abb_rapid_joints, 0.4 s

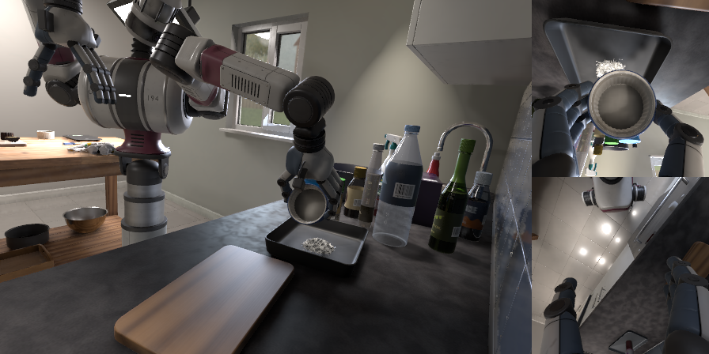R joints 152 -3 45 85 -20 -72 -41, 460 27 308, 0 0 -100, 0 100 0, 126, tips 0 -75 145, 23 74 147, 0 74 147, -23 74 147. L joints 108 -7 -68 79 42 -76 7, 447 539 123, -41 19 -89, -41 -91 0, 81, tips 0 51 145, 23 -46 146, 0 -47 146, -23 -42 147. Torso joints 253. Camera 1044 422 304, -98 2 -22, 0 100 10
T_ROB_R: MoveAbsJ [152.1,-3.4,45.4,84.9,-19.5,-72.2,-41.4], vmax, fine, tool0;
T_ROB_R: g_MoveTo 126.1;
T_ROB_R: Set_thumb [0.0,-75.3,145.1];
T_ROB_R: Set_index [23.0,73.6,146.7];
T_ROB_R: Set_middle [0.0,73.6,146.7];
T_ROB_R: Set_ring [-23.0,73.6,146.7];
T_ROB_L: MoveAbsJ [107.7,-7.3,-67.9,79.3,42.4,-75.6,6.8], vmax, fine, tool0;
T_ROB_L: g_MoveTo 80.8;
T_ROB_L: Set_thumb [0.0,51.5,145.2];
T_ROB_L: Set_index [23.0,-45.5,146.5];
T_ROB_L: Set_middle [0.0,-47.0,146.5];
T_ROB_L: Set_ring [-23.0,-42.4,146.7];
Set_torso [253.2];

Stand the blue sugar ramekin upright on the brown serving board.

T_ROB_R: MoveAbsJ [152.0,-3.4,45.4,85.0,-19.5,-72.0,-41.4], vmax, fine, tool0;
T_ROB_L: MoveAbsJ [115.8,-9.5,-58.2,85.5,60.0,-67.1,2.8], vmax, fine, tool0;
T_ROB_L: g_MoveTo 66.1;
T_ROB_L: Set_thumb [0.0,21.3,141.5];
T_ROB_L: Set_index [23.0,-27.2,144.7];
T_ROB_L: Set_middle [0.0,-28.5,145.0];
T_ROB_L: Set_ring [-23.0,-26.2,144.9];
